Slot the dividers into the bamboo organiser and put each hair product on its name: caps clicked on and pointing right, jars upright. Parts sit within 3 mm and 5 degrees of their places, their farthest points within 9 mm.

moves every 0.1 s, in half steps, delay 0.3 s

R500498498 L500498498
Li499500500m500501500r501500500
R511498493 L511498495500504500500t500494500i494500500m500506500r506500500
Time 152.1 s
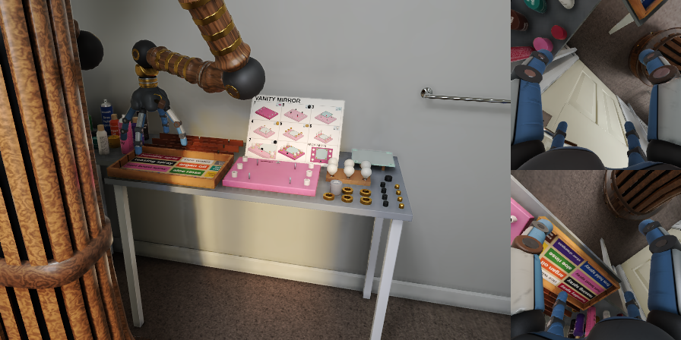C524 R414610571500600500402500520196t500390679i609500679m500609679r391500679e493545503 L300598611500600500598500480195t500610679i610500679m500390679r390500679e377534542

R528498486 L531498491500510500500t500488500i488500500m500512500r512500500
R552496476 L558494485500518500500t500489500i488500500m500512500r512500500
R575494467 L582492482500524500500t500492500i489500500m500511500r511500500
R590492461 L600490480500530500500t500494500i489500500m500511500r511500500
R595492458 L604492479500532500500t500495500i489500500m500511500r511500500
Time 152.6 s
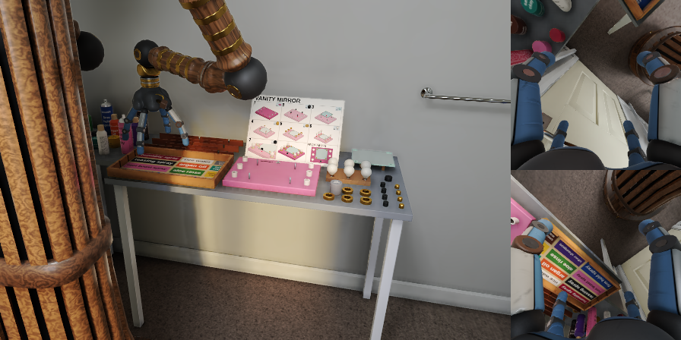C524 R416610570500600500402500520196t500390679i609500679m500609679r391500679e496545501 L301598611500600500598500478192t500606679i605500679m500395679r395500679e379535540

R595494458 L604494479500532500500t500494500i489500500m500511500r511500500e540502440
R595494458 L602494481500532498500t500493500i489500500m500511500r511500500
R594492461 L602492481500532498500t500492500i489500500m500511500r511500500
R592492461 L600494480498532498500t500491500i489500500m500511500r511500500
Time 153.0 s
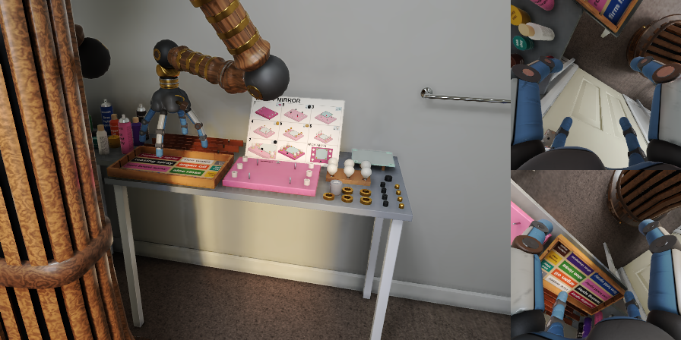C524 R436609562500600501402499520196t500390679i609500679m500609679r391500679e510541488 L323597607499600500590501456162t500593679i588500679m500412679r412500679e388538525

R594492461 L602492479498534498500t500491500i488500500m500512500r512500500
R593492459 L602492479500532498500t500491500i488500500m500512500r512500500
R593492459 L602492479500532498500t500491500i488500500m500512500r512500500
R591492459e538460432 L600492480500532498500t500491500i488500500m500512500r512500500e522492460
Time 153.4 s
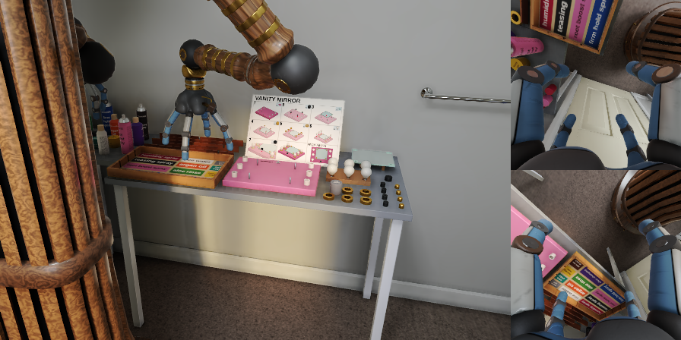C524 R457607553500600501402499520196t500390679i609500679m500609679r391500679e524533473 L346595603499600501576501435139t500583679i575500679m500425679r425500679e395539511

R593492459e532460431 L600494480500532498500t500489500i488500500m500512500r512500500
R593492459 L600494480500532498500t500488500i488500500m500512500r512500500
R592492461 L600492480498532500500t500488500i487500500m500513500r513500500
R592492461 L602492481500532500500t500487500i487500500m500513500r513500500
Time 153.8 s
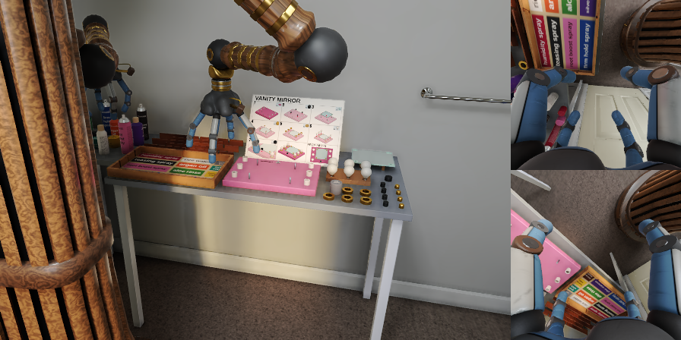C524 R476606545500600500402500520196t500390679i609500679m500609679r391500679e534524457 L367594599499600500560501420116t500573679i562500679m500438679r438500679e399539499

R589492460 L600492480500532498500t500487500i487500500m500513500r513500500
R586492462e512462444 L594492481500530498500t500487500i487500500m500513500r513500500e516486482
R571494468 L577494485500526498500t500487500i487500500m500513500r513500500e516486488
R550494477e514466479 L555496488500518498500t500487499i487500499m500513499r513500499
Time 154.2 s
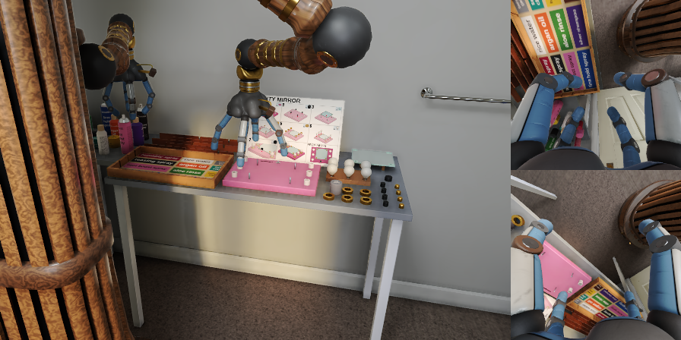C524 R497605537500600500402500520196t500390679i609500679m500609679r391500679e541513442 L390592595499600500539501408086t500558679i548500679m500452679r452500679e402538491

R526496488e518468496 L527498492500510498500t500487499i486500499m500514499r514500499
R507496496 L508498498t500487500i494500500m500506500r506500500
L498498500t500489500i494500500m500505500r505500500
Lt500492500i499500500m500501500r501500500
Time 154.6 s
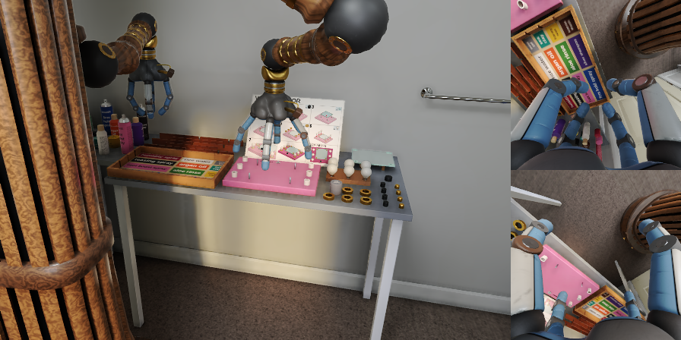C524 R515604529499600500402499520196t500390679i609500679m500609679r391500679e543505433 L411591591499600500517500401050t500539679i530500679m500470679r470500679e405536488

L497498497t500494497i486500494m500515494r514500494
Lt500498500i498500500m500502500r502500500
Lt500496498i495500497m500505497r505500497
Lt500488495i486500492m500513492r514500492
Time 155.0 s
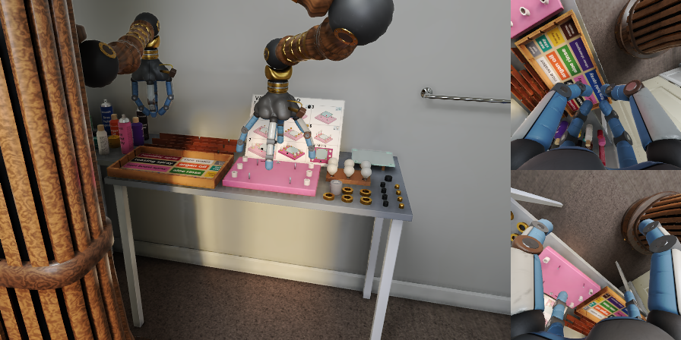C524 R517603529500600500402500520196t500390679i609500679m500609679r391500679e544503433 L412591591500600500515500401029t500526679i522500679m500477679r477500679e405535488

Lt500500501i502500501m500498501r498500501
Lt500498499i495500498m500505498r505500498
Lt500505504i509499505m500492505r491499505
Lt500502502m500493503
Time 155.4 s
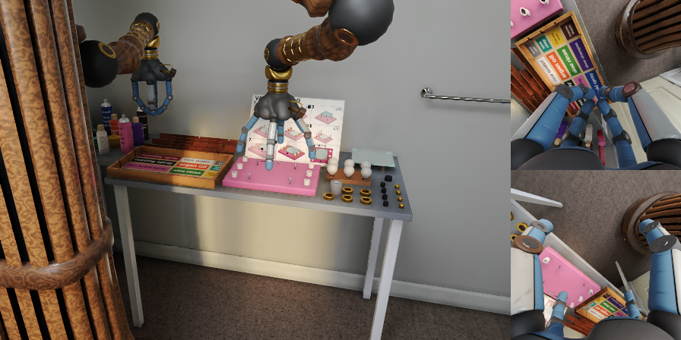C524 R517604528500600500402500520196t500390679i609500679m500609679r391500679e544503433 L412591591500600500515500401011t500518676i513500675m500487675r487500675e405536488

R497498497 Lm500493503
R495498497 L495498497i503500501r497500501
R495496497
hold
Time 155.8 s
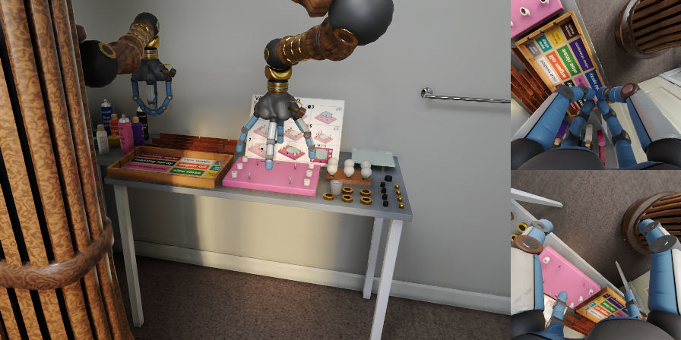C524 R517604528500600500402500520196t500390679i609500679m500609679r391500679e544503433 L412591591500600500515500401015t500519678i515500677m500485677r485500677e405536488

L497498497
hold
L498498498 B501501499
B506505492
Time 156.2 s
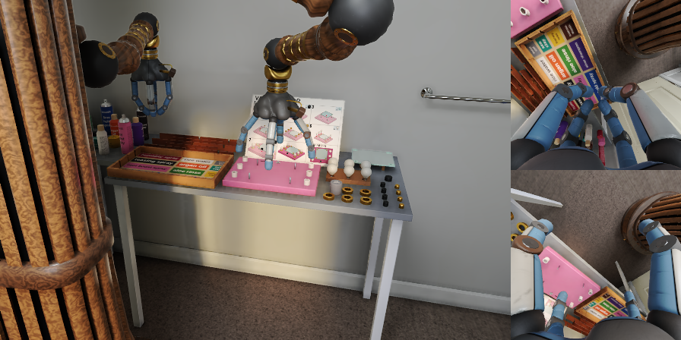C524 R516603528500600500402500520196t500390679i609500679m500609679r391500679e544503432 L412591591500600500515500401021t500520679i520500679m500480679r480500679e405536488

B516512481
B526520469
B535527459
B542532451
B547535445
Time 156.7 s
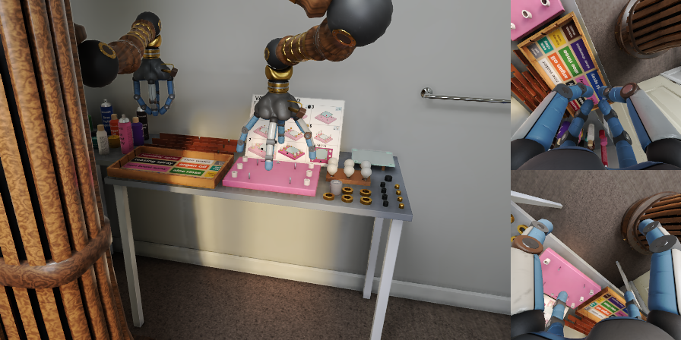C524 R517603527500600500403500522196t500390679i609500679m500609679r391500679e542503432 L414590592500600500513500401021t500520679i520500679m500480679r480500679e404536491

B548536443
B547535444
B543532448
B537528455
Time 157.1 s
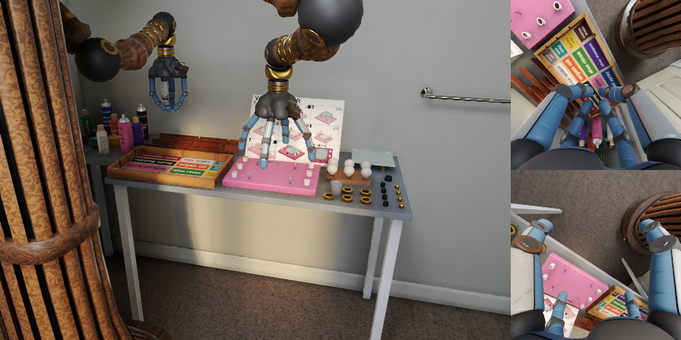C524 R517603528500600500406500534196t500390679i609500679m500609679r391500679e529503430 L423591606500600500500500400021t500520679i520500679m500480679r480500679e401536508

B529522465
B520515476
B510507488
hold
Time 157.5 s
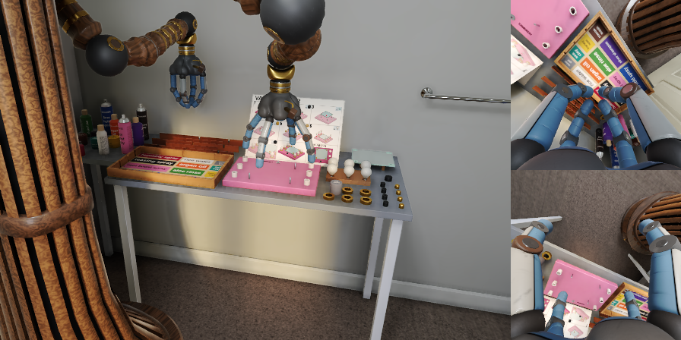C524 R518603528500600500413500549196t500390679i609500679m500609679r391500679e513503428 L438591620500600500484500401021t500520679i520500679m500480679r480500679e400536526

hold
hold
hold
hold
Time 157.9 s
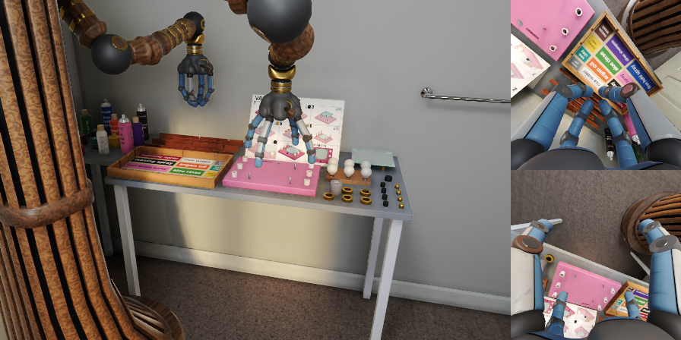C524 R519603528500600500416500555196t500390679i609500679m500609679r391500679e509502428 L445591625500600500478500403021t500520679i520500679m500480679r480500679e400536531

hold
hold
hold
hold
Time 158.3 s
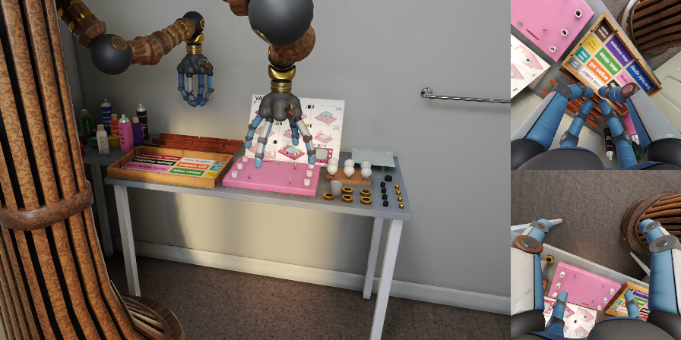C524 R519603527500600500416500554196t500390679i609500679m500609679r391500679e510503429 L445591624500600500478500402021t500520679i520500679m500480679r480500679e400536531

E504501
E523503
R497498502 E553506
E579509
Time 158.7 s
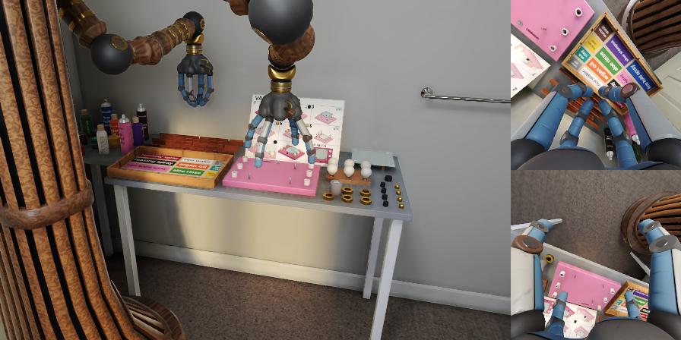C524 R519603528500600500416500554196t500390679i609500679m500609679r391500679e510503429 L445591625500600500478500402021t500520679i520500679m500480679r480500679e400536531

E588511
E574509
E546506
hold
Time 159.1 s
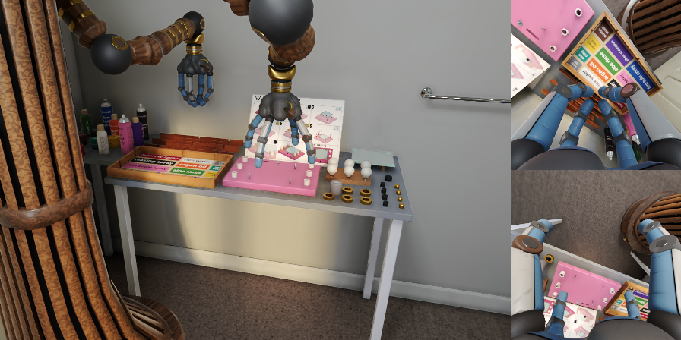C524 R519603528500600500416500554196t500390679i609500679m500609679r391500679e510503429 L445591625500600500478500402021t500520679i520500679m500480679r480500679e400536532

hold
hold
hold
hold
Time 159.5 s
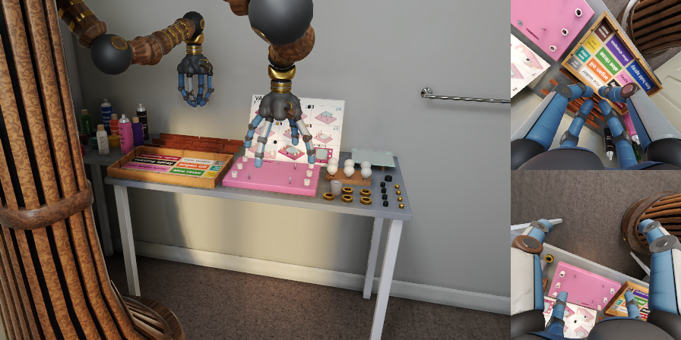C524 R519603528500600500416500554196t500390679i609500679m500609679r391500679e510503429 L445591625500600500478500402021t500520679i520500679m500480679r480500679e400536531

hold
R498500498 L496500501
R498508498e500510502 L496508501e502508502
R496520499e500524502 L498520498e502520502
R496532501e502534502 L498534498e502532502
R498542500e501542504 L498544500e500540502
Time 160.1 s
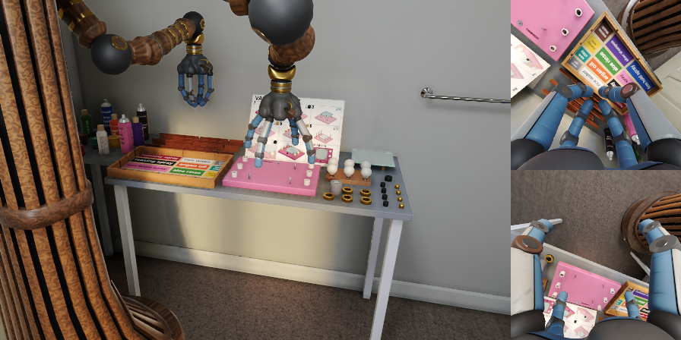C524 R519603528500600500416500554196t500390679i609500679m500609679r391500679e510503429 L445591625500600500478500402021t500520679i520500679m500480679r480500679e400536532

R498550498e501546504 L496550501e498542502
R496544499e500542502 L496544499e500540502
R496538501e500540502 L496538499e502538502
R498536500e500540502 L496536499e502538502
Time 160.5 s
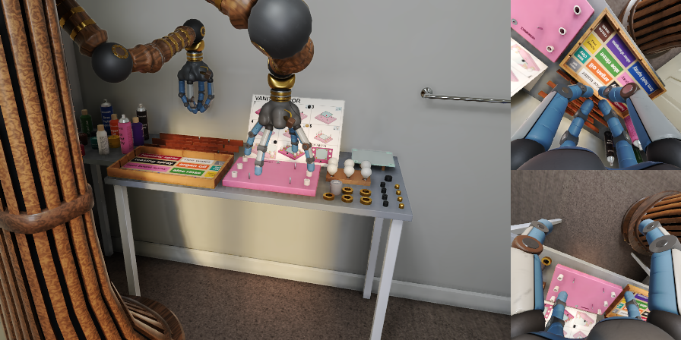C524 R519611528500600500416500554196t500390679i609500679m500609679r391500679e510510429 L445598625500600500478500402021t500520679i520500679m500480679r480500679e400542532

R498536498e500540502 L498538498e502538502
R496536499e502538502 L498538500e504538501
R496536499e502540502 L498536500e504538501
R498538500e500542502 L496538499e502540502
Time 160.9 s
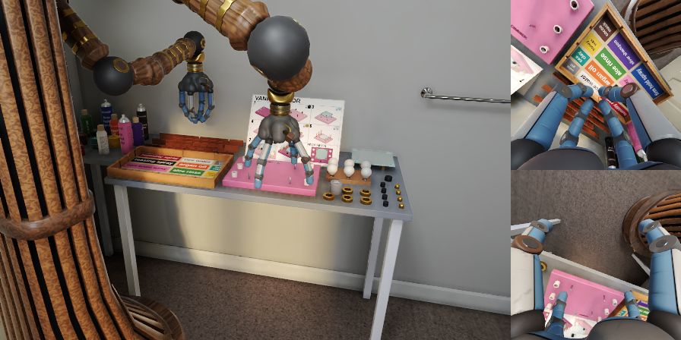C524 R519621528500600500416500554196t500390679i609500679m500609679r391500679e509519429 L445608625500600500478500402021t500520679i520500679m500480679r480500679e400552532

R498538500e500542502 L496538499e502538502
R498536500e502540502 L498538500e502538502
R496532499e502538500 L498534500e504536501
R496524499e502534500 L498524498e506534501
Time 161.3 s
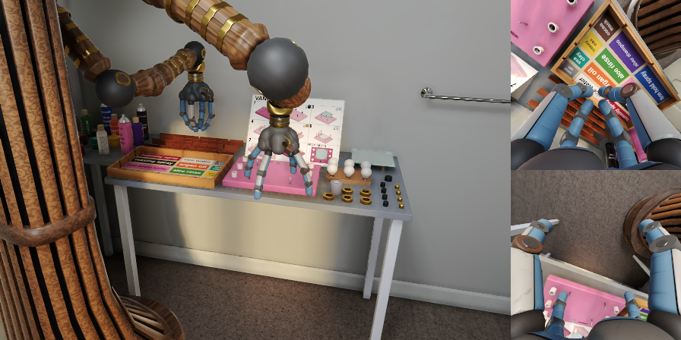C524 R519630528500600500416500554196t500390679i609500679m500609679r391500679e509528429 L445617625500600500478500402021t500520679i520500679m500480679r480500679e400561532

R498512498 L498510498e506518501
hold
R498498500
hold
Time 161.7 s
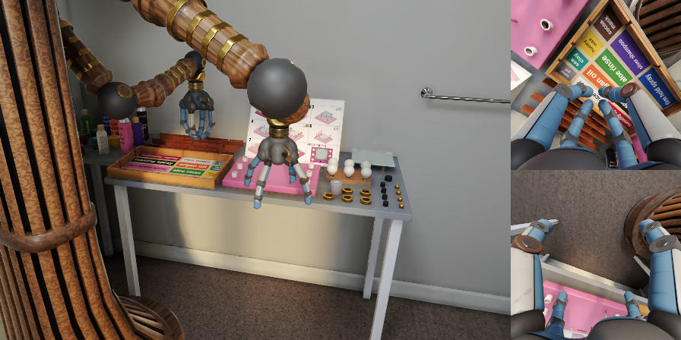C524 R519637528500600500416500554196t500390679i609500679m500609679r391500679e510536429 L445625625500600500478500402021t500520679i520500679m500480679r480500679e400569532

hold
L504504515502494500500
L511508533502486502500
L520514551505478503500
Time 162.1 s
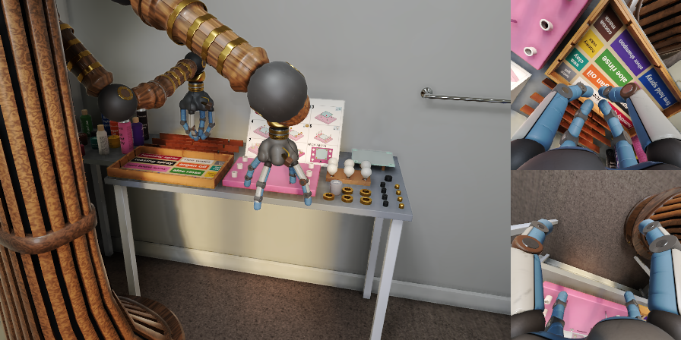C524 R519637528500600500416500554196t500390679i609500679m500609679r391500679e510537429 L445625625500600500478500402021t500520679i520500679m500480679r480500679e401570532

L527518567507470503500
L530520576509466503500
L533520580509466503500
L533520580510466500500e537464569
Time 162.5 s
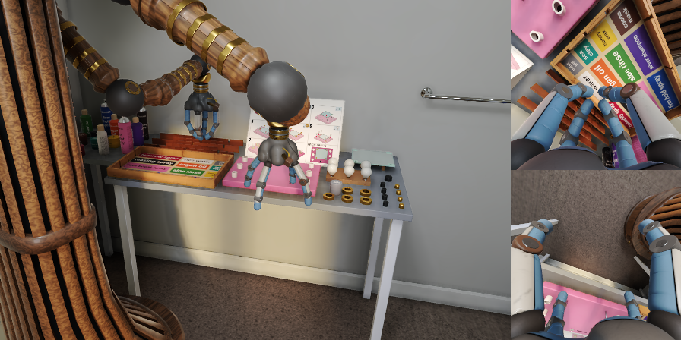C524 R519637528500600500416500554196t500390679i609500679m500609679r391500679e510537429 L449627633497600502490502400021t500520679i520500679m500480679r480500679e405567537

L533520580510464500500e533462570
L534520578510464500500e526466577
L533520578512466500500e519468580
L530522572512468500500e512470577
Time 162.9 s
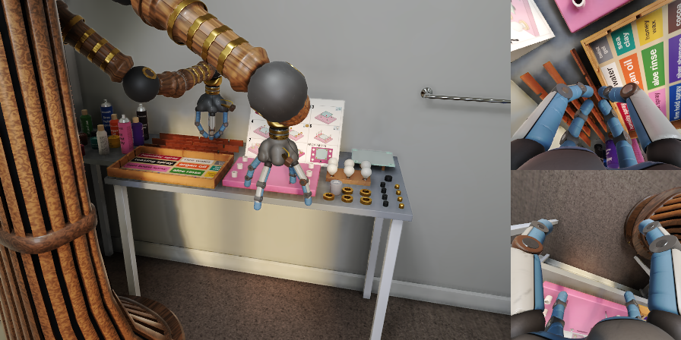C524 R519637528500600500416500554196t500390679i609500679m500609679r391500679e510537429 L456632651493600506517507402021t500520679i520500679m500480679r480500679e413560552

L526524561512470498500e507474572
L514526540510476498500
L507522519508484497500
L501514506
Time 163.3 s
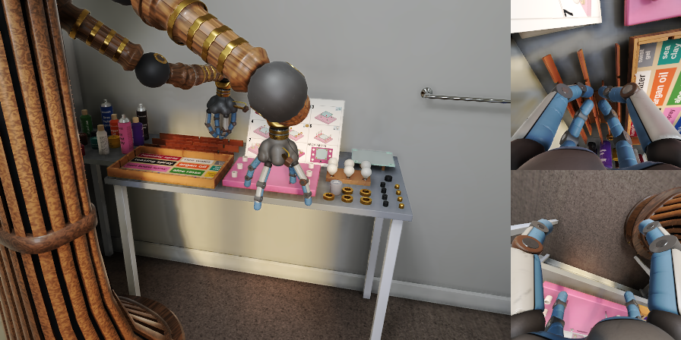C524 R519637528500600500416500554196t500390679i609500679m500609679r391500679e510537429 L463638668489599511541515410021t500520679i520500679m500480679r480500679e418552569

hold
hold
L498498498500500500500
hold
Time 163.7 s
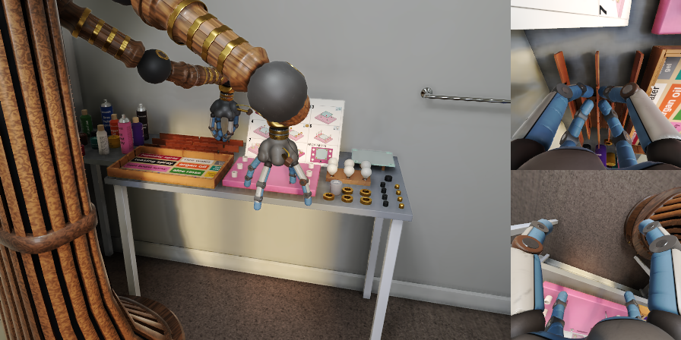C524 R519637528500600500416500554196t500390679i609500679m500609679r391500679e510537428 L465642672489598514550517415021t500520679i520500679m500480679r480500679e418550577

hold
hold
L484514502498500500500
L475528506
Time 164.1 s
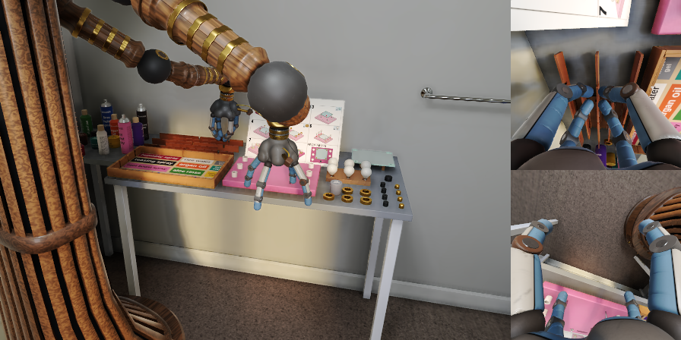C524 R519637528500600500416500554196t500390679i609500679m500609679r391500679e510537429 L466642672489598514550518415021t500520679i520500679m500480679r480500679e418550577

L477534506498500500500
L486534502498500498500
L492532501
L496528501
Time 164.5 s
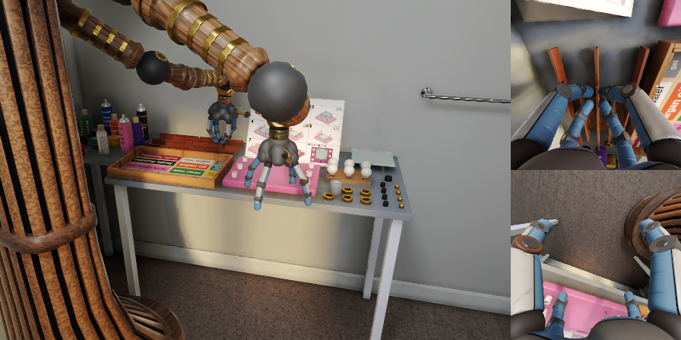C524 R519637528500600500416500554196t500390679i609500679m500609679r391500679e510537429 L463645673488598513550517415021t500520679i520500679m500480679r480500679e416552578

R498498498 L498514498
hold
hold
Lt500497500i497500500m500502500r503500500
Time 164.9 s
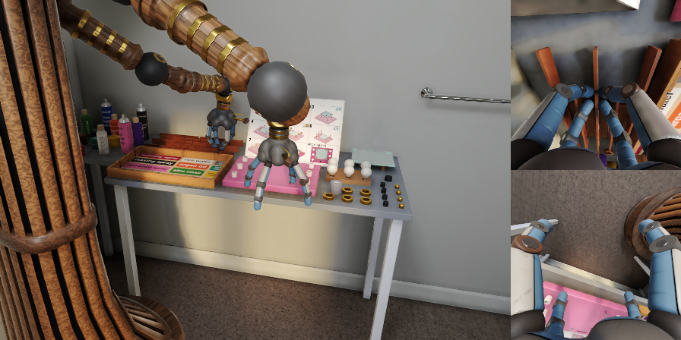C524 R519637528500600500416500554196t500390679i609500679m500609679r391500679e510537428 L462653674489599512550516415021t500520679i520500679m500480679r480500679e414553582

Lt500495500i495500500m500505500r505500500
Lt500495500i495500500r505500500
Lt500495500i494500500m500505500r505500500
Lt500499500i499500500m500505500r501500500
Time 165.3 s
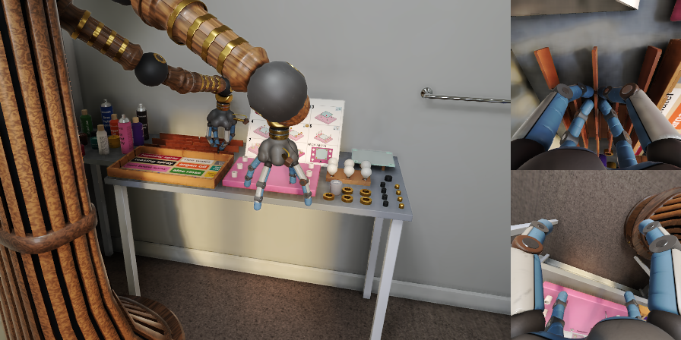C524 R519637528500600500416500554196t500390679i609500679m500609679r391500679e510537428 L461653674489599512550516415018t500518679i519500679m500481679r481500679e414554581

Lt500495497i492500495m500508496r508500495
Lt500486491i478501486m500520487r522500486
Lt500478485i468501477m499530477r532499477
Lt500477484i467502476m499531476r532498477
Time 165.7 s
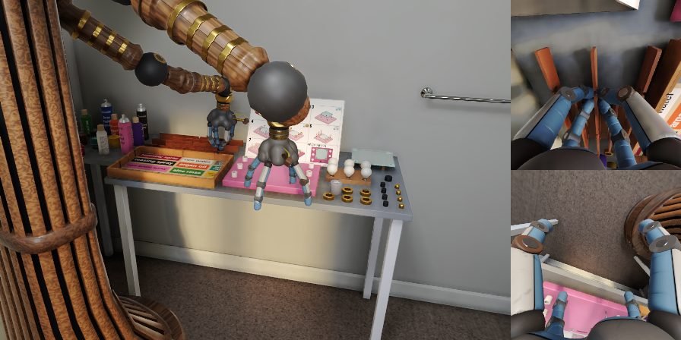C524 R519637528500600500416500554196t500390679i609500679m500609679r391500679e510537428 L462653674489599512550516415011t500515680i516499680m500485680r484500680e414554581

Lt500478485r530497478
Li469503477
hold
Li469504477m498530478
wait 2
Lr529496479
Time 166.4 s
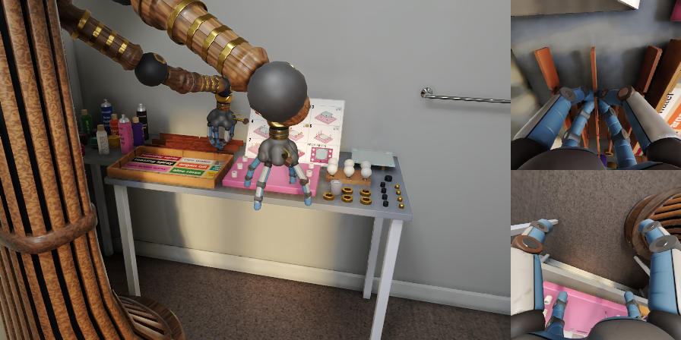C524 R519637528500600500416500554196t500390679i609500679m500609679r391500679e510537428 L461653674489599512550516415005t500512677i512498677m501488677r489502677e414554581

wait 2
L496480499i469505477m497530477r529495479
L495458497
L496436486
L493428471498500502500e521486456
L487440441i469506477r529494479e516498433
L480462414e504514412
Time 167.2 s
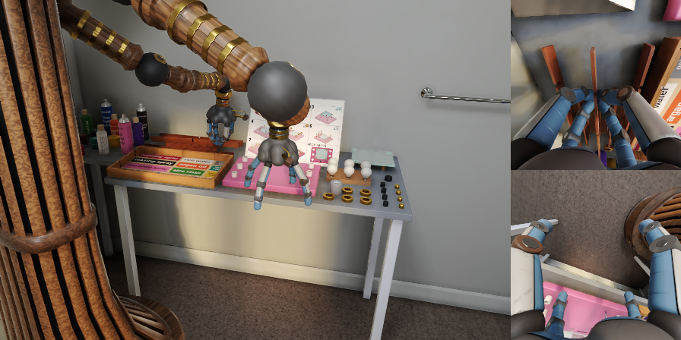C524 R519637528500600500416500554196t500390679i609500679m500609679r391500679e510537428 L461647673489599512550516415005t500512677i512498677m501488677r488502677e415553579

L476484400498500502500
L476498397497500505500
L476504397i469507477
L476508397496498503500
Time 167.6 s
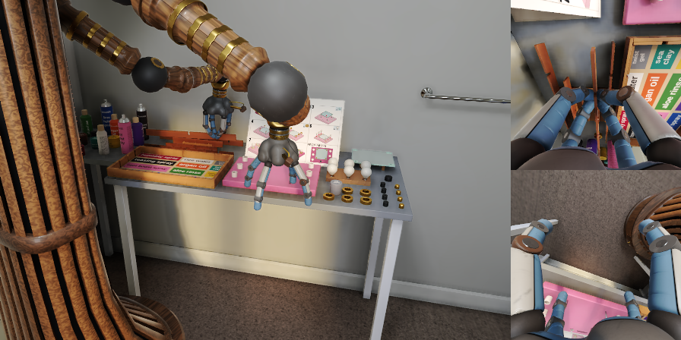C524 R519637528500600500416500554196t500390679i609500679m500609679r391500679e510537428 L459636659489599512550515415005t500512677i512499677m501488677r488502677e417555562

L476506397496498503500e471518420
L476506397i469508477r528493479e469514420
L476506397497500505500e466514422
L476508399e462514427
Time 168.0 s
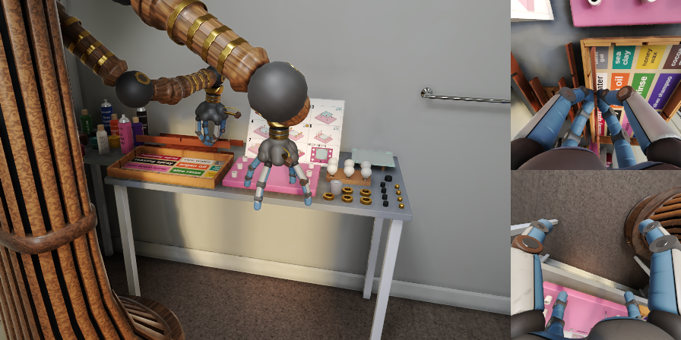C524 R519637528500600500416500554196t500390679i609500679m500609679r391500679e510537429 L454637639488599510550515415005t500512677i512499677m501488677r488502677e411562541

L476508400496500503500e461510431
L477510408e462506439
L484514434
L490518459i469509477m496530477r528492480
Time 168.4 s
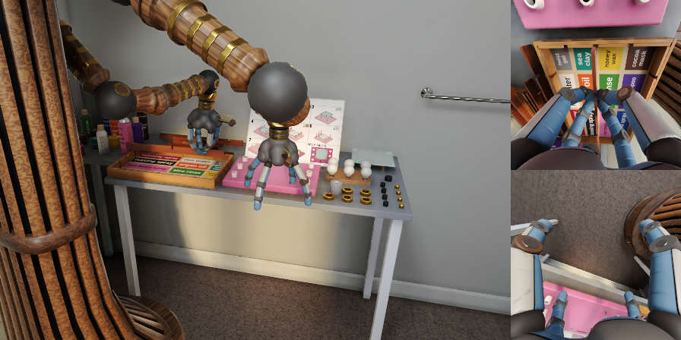C524 R519637528500600500416500554196t500390679i609500679m500609679r391500679e510537429 L449638614487599509550514415005t500512677i512499677m501488677r488501677e402566523

L495512481
L497504494498500502500
hold
L498498498
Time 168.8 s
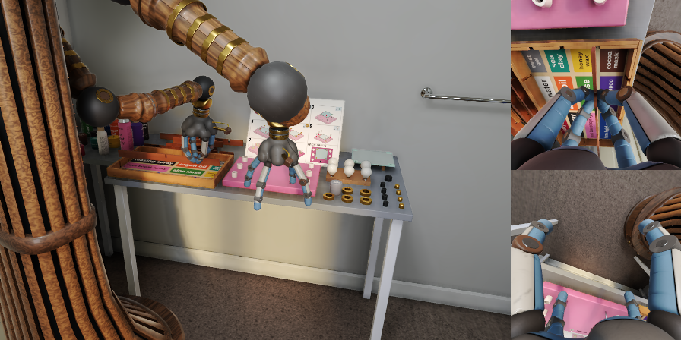C524 R519637528500600500416500554196t500390679i609500679m500609679r391500679e510537429 L446641602487599509550514415005t500512677i512499677m501488677r488501677e394567512

L497498496498500500500t501478485i469510476r528491479
L498498498
hold
hold
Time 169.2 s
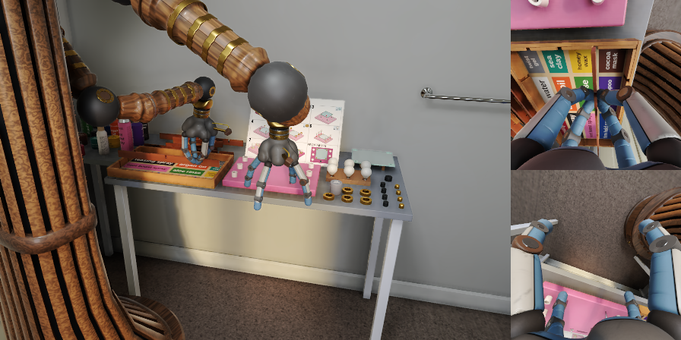C524 R519637528500600500416500554196t500390679i609500679m500609679r391500679e510537429 L446641602486599508550514414005t500512677i512499677m501488677r488501677e394567512

hold
Lt501478485i469511476m495530476r528490479
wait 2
L494506499
L490514502500498500500
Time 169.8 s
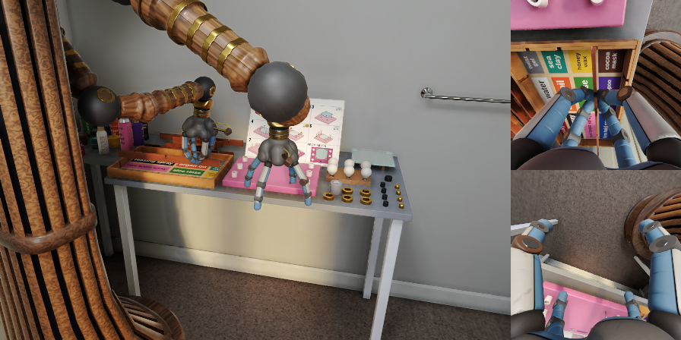C524 R519637528500600500416500554196t500390679i609500679m500609679r391500679e510537429 L446641601486599507550513414005t500512677i512499677m501488677r488501677e394567512

L492514501t501478485i469512477m495530477r528489480
L496508501500500498500
L498506502
L499506504
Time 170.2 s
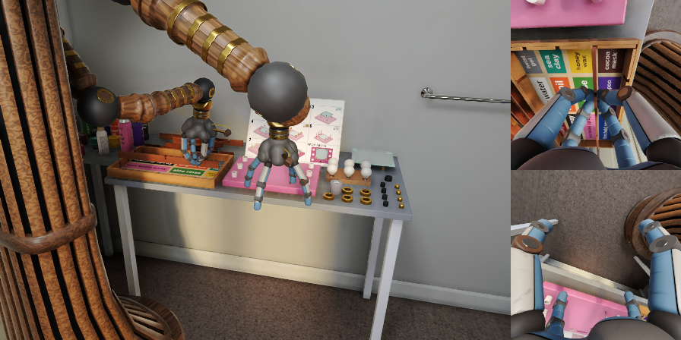C524 R519637528500600500416500554196t500390679i609500679m500609679r391500679e510537429 L446643601486599507550513414005t500512677i512499677m501488677r488501677e394568512

L496504503
L494504501t501478485i469513476m494530477
L493504497502500502500t501478485
L495506497t501478485
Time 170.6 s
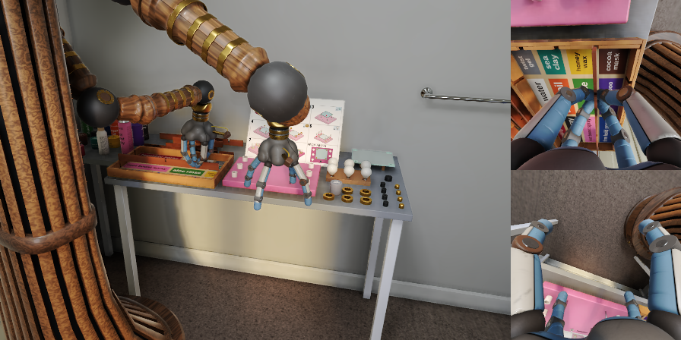C524 R519637528500600500416500554196t500390679i609500679m500609679r391500679e510537429 L445645602487599507550513415005t500512677i512499677m501488677r488501677e393568513

L496506499500500502500t501478485i469513476r528488480
L496506499t501478485
L496502499500502502500t501478485
Lt501478485i469514476
